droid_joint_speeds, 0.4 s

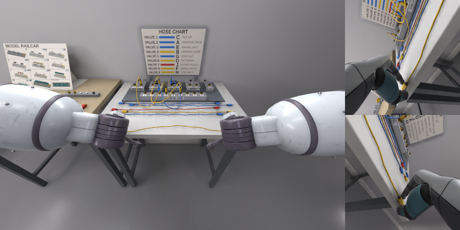R joints 140 56 -122 139 29 -104 75, 615 -306 866, 13 -64 -76, 98 0 18, 10, tips 21 37 154, 23 81 156, 9 54 92. L joints 143 53 -124 139 33 -103 78, 617 293 869, 13 63 -76, -99 0 -17, 9, tips 21 -37 153, 23 -80 155, 8 -54 93. Torso joints 312. Base. Head 0 40. Camera 254 0 1271, 77 0 -64, 0 -100 0

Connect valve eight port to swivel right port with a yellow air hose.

[-0.02, -0.29, -0.34, 0.04, -0.40, -0.44, 0.37, 0.92, 0.000, 0.000, 0.000, 0.000, -0.001, -0.002, 0.000, 0.000, 0.000, -0.06, -0.31, -0.28, 0.03, -0.35, -0.47, 0.40, 0.92, 0.000, 0.000, 0.000, 0.000, 0.000, 0.000, 0.000, 0.000, 0.000, 0.000, 0.000, 0.000, 0.000, 0.00, 0.00]
